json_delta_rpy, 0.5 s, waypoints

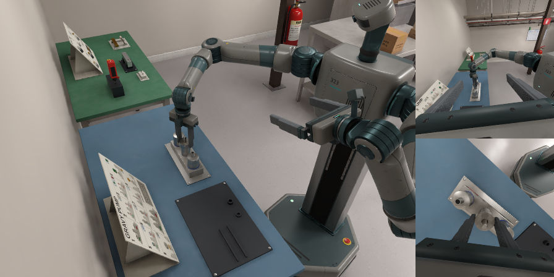R 552 -491 114, 0 0 -100, -27 96 0, 56. L 547 37 577, -24 -92 -31, -97 22 9, 128. Base. Camera 1185 405 1076, -50 -57 -65, -75 66 -1

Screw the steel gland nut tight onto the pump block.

{"right": {"position": {"x": 1.0, "y": -0.7, "z": -0.4}, "rotation": {"roll": 0.0, "pitch": 0.1, "yaw": -52.6}, "grip": 0.36}, "left": {"rotation": {"roll": -0.1, "pitch": -0.1, "yaw": 0.0}}, "base": {"forward": 0.0, "left": -0.1, "turn_left": 0.0}}
